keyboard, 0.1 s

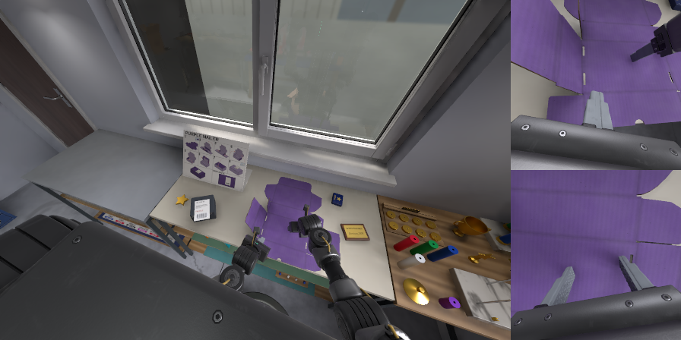R 216 846 358, 0 95 32, 100 0 1, 75. L 32 804 285, 32 74 59, 85 4 -52, 0. Base. Camera 863, 0 74 67, 100 0 0

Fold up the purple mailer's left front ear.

L> d3 f9 s1
